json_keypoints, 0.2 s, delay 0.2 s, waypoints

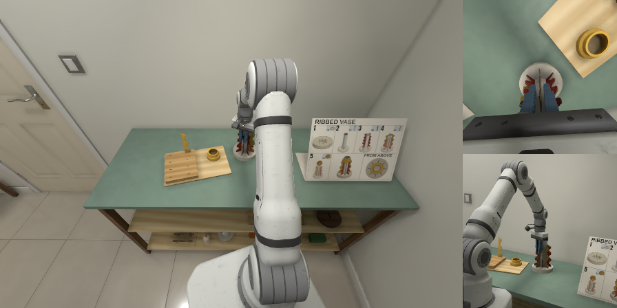R 631 -146 929, 1 0 -100, 67 74 1, 13. Camera 0 125 1525, 66 -22 -71, -31 -95 0
{"arm": {"points": [630.1, -146.5, 1049.4, 619.7, -158.9, 929.3, 642.2, -134.0, 929.5]}}

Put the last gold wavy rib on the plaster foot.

{"arm": {"points": [630.2, -146.6, 1079.4, 619.7, -158.9, 959.4, 642.2, -134.0, 959.5]}}
